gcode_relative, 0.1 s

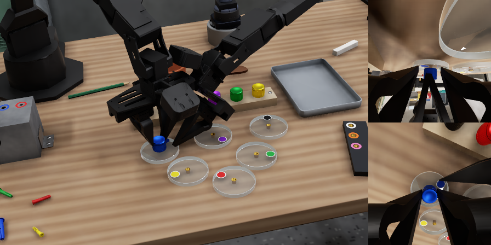R 408 -231 751, 0 0 -100, -41 91 0, 24. L 393 -208 742, 38 -73 -57, 89 46 0, 36. Camera 1090 -263 1258, -81 10 -57, 18 98 -9

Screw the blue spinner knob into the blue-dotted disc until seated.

T1 G91 G1 X0.0 Y0.0 Z0.0 A0.0 B0.0 C-10.8 S18.6
